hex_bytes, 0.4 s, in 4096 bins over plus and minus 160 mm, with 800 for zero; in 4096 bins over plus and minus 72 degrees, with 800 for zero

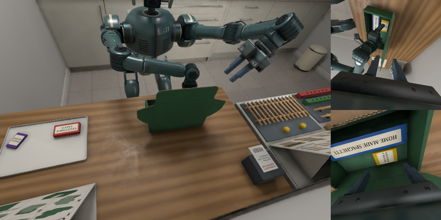R 169 618 505, 7 96 -26, 98 -2 21, 94. L 282 358 482, -53 84 -10, 22 2 -98, 35. Base. Camera 712, 8 77 63, 99 -10 0

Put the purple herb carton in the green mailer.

82D41269C8047FF80C2C7800800800800800800AF7800800800
